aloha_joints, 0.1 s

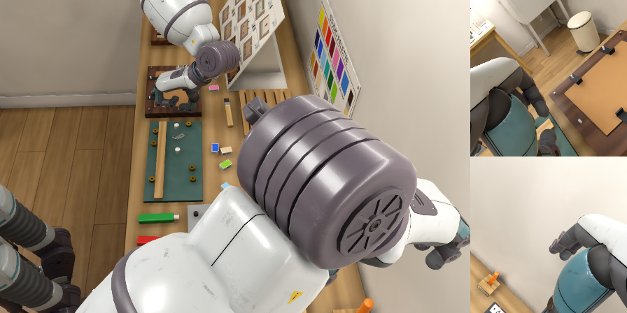R joints 26 75 20 111 76 -95 16, 518 -571 540, 0 0 -100, 100 0 0, 119, tips 21 -14 152, 30 130 154, 6 130 155. L joints 81 38 -105 100 -85 101 34, 480 204 62, -4 2 -100, 86 -50 -5, 10, tips 24 -37 133, 26 -80 136, 9 -54 93. Torso joints 564. Base. Camera 285 -734 988, 25 60 -76, 94 -34 4
[1.422, 0.668, -1.835, 1.737, -1.491, 1.757, 0.590, 0.08, 0.024, -0.037, 0.133, 0.026, -0.080, 0.136, 0.009, -0.054, 0.093, 0.447, 1.305, 0.344, 1.943, 1.335, -1.661, 0.271, 1.00, 0.021, -0.014, 0.152, 0.030, 0.130, 0.154, 0.006, 0.130, 0.155, 0.564, 0.000, 0.000, 0.000]

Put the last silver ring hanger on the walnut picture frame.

[1.459, 0.592, -1.915, 1.786, -1.563, 1.762, 0.496, 0.08, 0.024, -0.037, 0.133, 0.026, -0.080, 0.136, 0.009, -0.054, 0.093, 0.447, 1.303, 0.349, 1.943, 1.335, -1.662, 0.270, 1.00, 0.021, -0.014, 0.152, 0.030, 0.130, 0.154, 0.006, 0.130, 0.155, 0.563, 0.000, 0.000, 0.000]
